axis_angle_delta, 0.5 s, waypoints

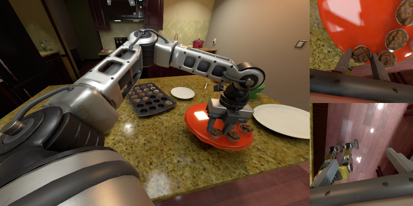R 300 -356 396, 0 0 -100, 0 -100 0, 110. L 440 110 133, 0 0 -100, 58 -81 0, 43. Base. Head 49 35. Camera 97 67 440, 53 62 -58, 76 -65 0

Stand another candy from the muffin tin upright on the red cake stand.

right position: 0.0 0.0 0.0
left position: 0.0 0.0 -0.1; rotation: -0.60 0.11 -0.79 0.1; gripper: 5.8
base: 0.0 0.0 0.0
